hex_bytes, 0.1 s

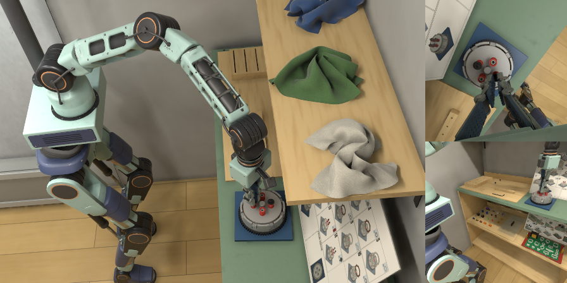R 3 1146 733, 1 100 1, -68 1 -74, 8. Base. Camera 2109, -7 77 63, 100 9 0

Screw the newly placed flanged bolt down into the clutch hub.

8047FB8017F7808805FFF800800800
